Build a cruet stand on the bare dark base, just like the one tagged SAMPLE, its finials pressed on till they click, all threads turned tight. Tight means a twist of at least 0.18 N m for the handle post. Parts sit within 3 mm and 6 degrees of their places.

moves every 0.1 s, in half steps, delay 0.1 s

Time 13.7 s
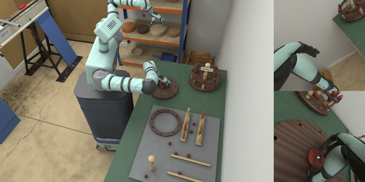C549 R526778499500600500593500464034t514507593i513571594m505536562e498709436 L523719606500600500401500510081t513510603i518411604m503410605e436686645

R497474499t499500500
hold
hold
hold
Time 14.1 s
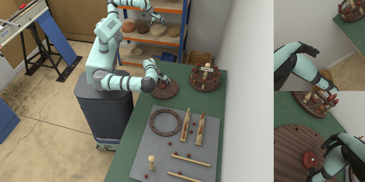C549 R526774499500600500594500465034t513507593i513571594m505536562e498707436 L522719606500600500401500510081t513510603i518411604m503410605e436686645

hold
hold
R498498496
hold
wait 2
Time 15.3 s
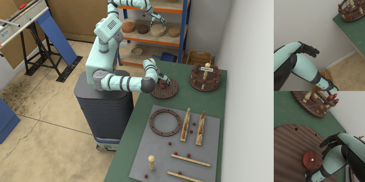C549 R526774499500600500593500464061t514496603i516585604m504554598e498707436 L522719606500600500401500510081t513510603i518411604m503410605e436686645

Rt498496499i503503499m501525502
Rm501511499
Ri501502499
Ri500501500
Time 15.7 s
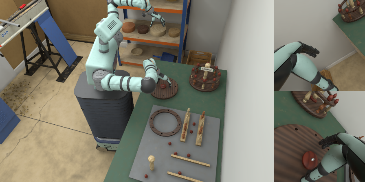C549 R526774499500600500593500464081t513490603i520589604m505588605e498707436 L522719606500600500401500510081t513510603i518411604m503410605e436686645

Rm500501500
hold
hold
R501480491t500507502i500498501m500498500
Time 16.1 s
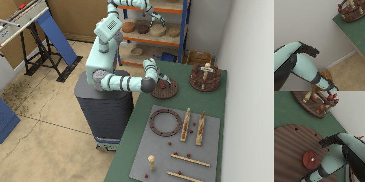C549 R526774499500600500593500464081t513489603i520590604m505589605e498707436 L522719606500600500401500510081t513510603i518411604m503410605e436686645

R507464480500498500500t500513502i500492501m500492500
R517456458500496500500t500516501i500488501m500488500
R529454436500496500500t500512500i500488500m500488500
R537456419500494500500t500510500i500489500m500488500
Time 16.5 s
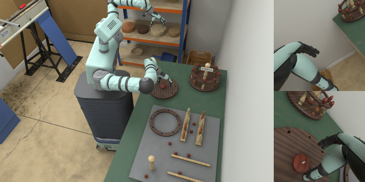C549 R529767492500600500594500466064t513503605i520579606m505580605e492703427 L522719606500600500401500510081t513510603i518411604m503410605e436686645

R542460409500494500500t500511500i500489500m500488500
R546464404500496500500t500513500i500488500m500488500
R546470404499496498500t500507500i500489500m500488500
R545470405499494498500i500495500m500495500
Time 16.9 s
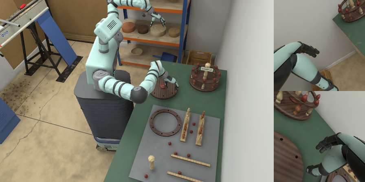C549 R538760475499600500595501470041t513514605i520567605m505568605e484704415 L522719605500600500401500510081t513510603i518411604m503410605e436686645

R545470405500494500500t500503500i500495500m500495500
R544472403500494500500t500502499i500498499m500499499
R544476403499494498500t500509498i500495499m500495499
R545482405499496498500t500501500i500499500m500499500
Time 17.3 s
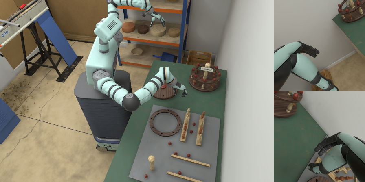C549 R550753452499600500597501475028t513519604i520560605m505560605e473706404 L522719606500600500401500510081t513510603i518411604m503410605e436686645

R542490410499496498500t500507499i500496500m500496499
R534508431t500498501i500501501m500500501
R520522455
R509516479
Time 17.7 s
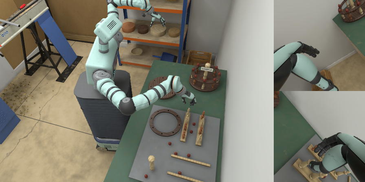C549 R558753436500600500597500477021t513524604i520557605m505557605e471708402 L522719605500600500401500510081t513510603i518411604m503410605e436686645

Rt500498500m500501500
R498498501
hold
R498500501
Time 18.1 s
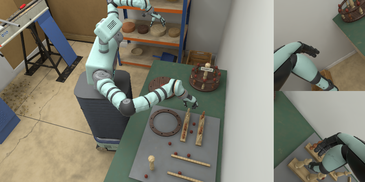C549 R560755433500600500597500477026t513520604i520559606m505559605e471710402 L522719605500600500401500510081t513510603i518411604m503410605e436686645

R496516502
R496536502
R496552500
R496562500
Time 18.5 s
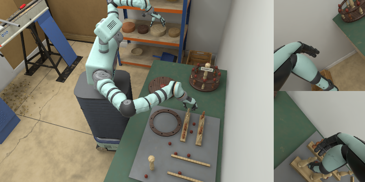C549 R560763433500600500597500477026t513520604i520559606m505559605e471713402 L522719605500600500401500510081t513510603i518411604m503410605e436686645

R497556499
R498546501
R498524501
R497506499
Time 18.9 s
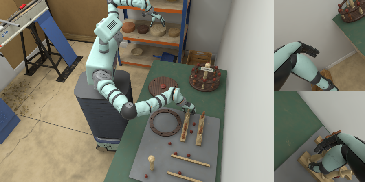C549 R560773433500600500597500477026t513520604i520559606m505559605e472717402 L522719605500600500401500510081t513510603i518411604m503410605e436686645

hold
Rt500503500i500496500m500497500
R498496501t500505500i500493500m500495500
Rm500495500
Rt500504500i500495500m500495500
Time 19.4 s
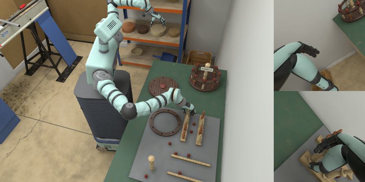C549 R560773433500600500597500477019t513523604i520554606m505556605e472717402 L522719605500600500401500510081t513510603i518411604m503410605e436686645

Rt500504500m500496500
Rt499500500m500499500
Rt500504499i500496499m500498499
Rt501509497i499494498m500496498
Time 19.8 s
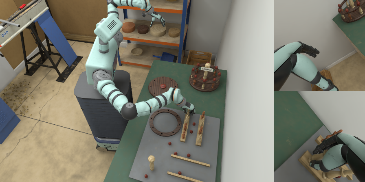C549 R560773433500600500597500477015t513525605i520551606m505553606e472717402 L522719605500600500401500510081t513510603i518411604m503410605e436686645

Rt502513496i499493497m500494497
R497490499
R497484499t501508498i499495499
R498478501m500495499
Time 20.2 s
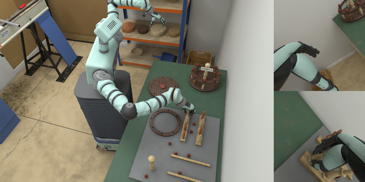C549 R560772433500600500597500477011t513527604i520549605m506552605e472717401 L522719605500600500401500510081t513510603i518411604m503410605e436686645

R498474501
R498468501m499496499
R496468502
R497478499
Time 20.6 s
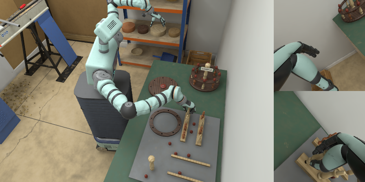C549 R560767433500600500597500477011t513526604i520549606m505551605e472714401 L522719605500600500401500510081t513510603i518411604m503410605e436686645

R497490499
hold
hold
R495484509500498500500
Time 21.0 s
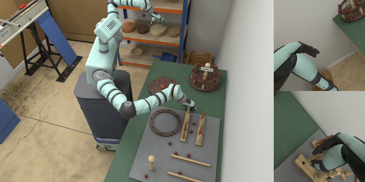C549 R560765433500600500597500477011t513526604i520549606m505551605e471714401 L522719605500600500401500510081t513510603i518411604m503410605e436686645

R491472521500496500500
R482470545500494500500
R472472568500494500500e512478512
R469480585500492500500
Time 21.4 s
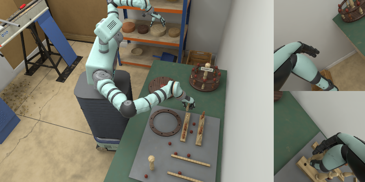C549 R557761440500600500598500480011t513526604i520549606m505551605e472711403 L522719605500600500401500510081t513510603i518411604m503410605e436686645

R466488595501492502500t501510497i499495498
R463496598501492502500t501511497m500495498
R463498598500490500500t501512496i499494497m500494497
R463500598500490500500i499494498
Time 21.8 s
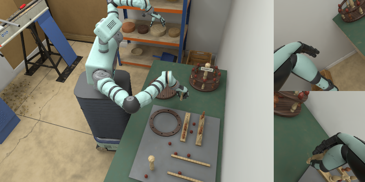C549 R550759458500600500599500485011t513527604i520549605m505551605e476709406 L522719606500600500401500510081t513510603i518411604m503410605e436686646

R462498596503492501500t501513496i499493498m500493497
R462500596503492501500
R463502598500490500500
R463502598500490500500
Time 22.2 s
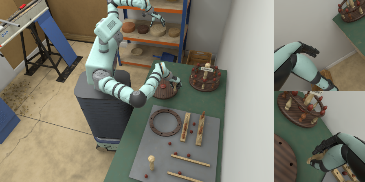C549 R542759482500600500600500493010t513527604i520549605m505551605e487708418 L522719606500600500401500510081t513510603i518411604m503410605e436686646

R464502595501490502500
R464504595501490502500
R464506595500492500500t500512497m500494498
R463514592502494499500t500511497i498494498
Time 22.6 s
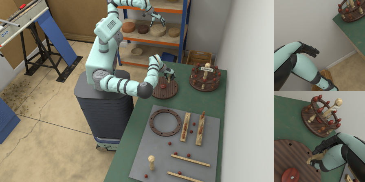C549 R534761504499600499600501500010t513527604i520548605m505551605e496706433 L522719606500600500401500510081t513510603i518411604m503410605e436686646

R466520584502494499500
R474528563t501509497i499496498m500495498
R482530540t501507498i499497499m500496498
R490520517t501506498i500497499m500497498
